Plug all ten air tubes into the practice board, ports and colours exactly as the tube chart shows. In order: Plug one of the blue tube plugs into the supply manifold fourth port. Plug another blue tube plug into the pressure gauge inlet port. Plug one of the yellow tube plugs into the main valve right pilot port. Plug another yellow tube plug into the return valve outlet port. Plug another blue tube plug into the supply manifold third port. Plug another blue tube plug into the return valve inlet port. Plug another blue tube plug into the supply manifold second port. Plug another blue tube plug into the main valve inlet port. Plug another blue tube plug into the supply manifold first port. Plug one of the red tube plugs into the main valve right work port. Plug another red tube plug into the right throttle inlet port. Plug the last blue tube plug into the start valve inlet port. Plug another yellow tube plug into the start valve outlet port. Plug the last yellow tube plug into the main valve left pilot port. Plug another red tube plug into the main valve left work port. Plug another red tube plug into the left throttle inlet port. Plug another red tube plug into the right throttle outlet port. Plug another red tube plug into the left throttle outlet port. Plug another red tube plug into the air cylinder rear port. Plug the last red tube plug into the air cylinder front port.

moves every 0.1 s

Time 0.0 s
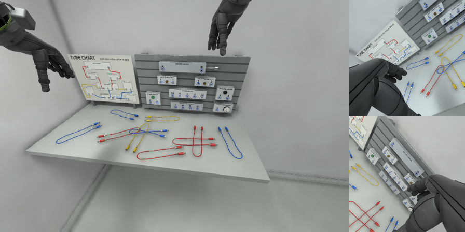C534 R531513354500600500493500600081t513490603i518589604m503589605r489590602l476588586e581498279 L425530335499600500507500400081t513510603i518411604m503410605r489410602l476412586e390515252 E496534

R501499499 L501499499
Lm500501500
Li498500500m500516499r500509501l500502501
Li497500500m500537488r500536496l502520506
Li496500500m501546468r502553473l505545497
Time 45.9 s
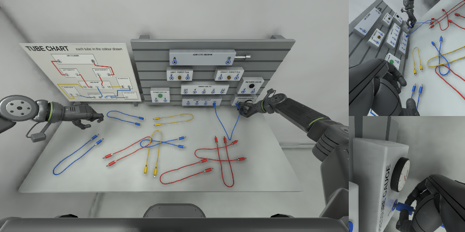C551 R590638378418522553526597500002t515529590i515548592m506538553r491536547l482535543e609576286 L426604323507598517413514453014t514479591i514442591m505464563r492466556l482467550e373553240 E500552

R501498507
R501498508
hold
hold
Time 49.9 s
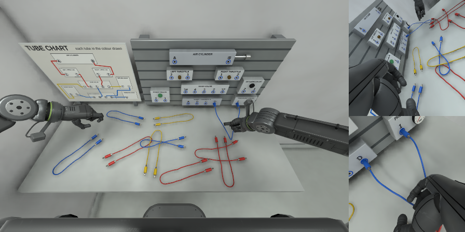C551 R560630341425563523564558550014t514521591i514559592m506536562r492534555l482533550e625562266 L426604323507598517413514453014t514479591i514442591m505464563r492466556l482467550e373553239 E500552

R414493498519473485500e473517545
R414495503519473486500e466518550
R415498509519472488500e459518552
R416500514518470489500
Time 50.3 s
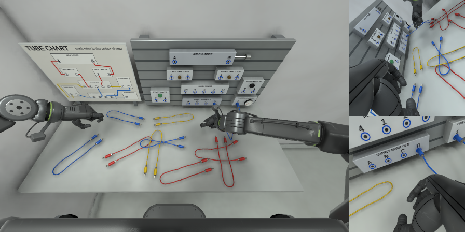C551 R532629342430570514552536578014t514521591i514559592m506536562r492534555l482533550e615567281 L426604323507598517413514453014t514479591i514442591m505464563r492466556l482467550e373553239 E500552

R418504520518468489500
R420506525517467489500e443510548
R423511531517465489500e438504546
R428515538516462489500e433495544
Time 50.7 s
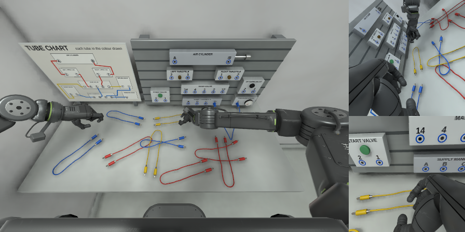C551 R506632350436577502521515597014t514521591i514559592m506536562r492534555l482533550e598571297 L426604322507598517413514453014t514479591i514442591m505464563r492466556l482467550e373553239 E500552

R436521546514461489500e426488541
R446527554512463489500e414479538
R462522551510472491500e418478530
R479510537508483495500e444483517
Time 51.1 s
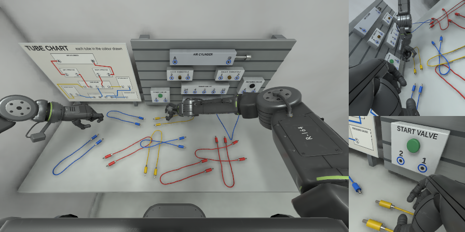C551 R489641364447584488483504599014t514521591i514559592m506536562r492534555l482533550e573566309 L426604322507598516413514453014t514479591i514442591m505464563r492466556l482467550e374553239 E500552

Re472490507
hold
hold
hold
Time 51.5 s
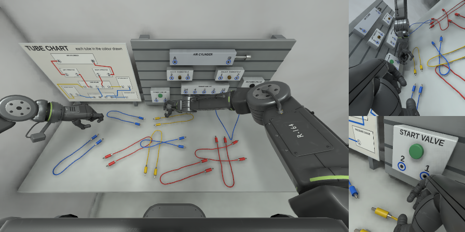C551 R488641368448585489480500598014t514521591i514559592m506536562r492534555l482533550e566563311 L426604322507598517413514453014t514479591i514442591m505464563r492466556l482467550e373553239 E500552

R492504499t500503500i500497500
R483509498t500502499i500497499
R477514497t500502500
R476518496t500501499i501498499
